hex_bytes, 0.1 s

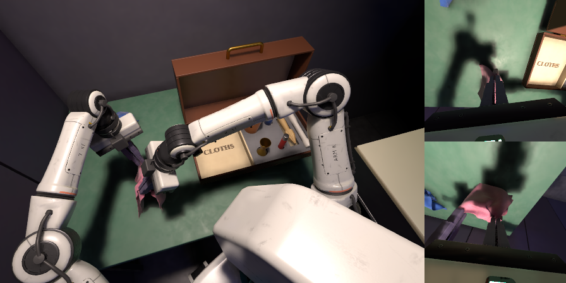R -206 615 218, -52 85 -11, 34 8 -94, 3. L -239 617 314, 16 99 -5, 84 -11 54, 4. Base. Camera 1584, 0 85 53, 100 1 0

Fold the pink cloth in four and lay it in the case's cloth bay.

8467F87347FA804723FFB7C18627837BC82A731F31800800800
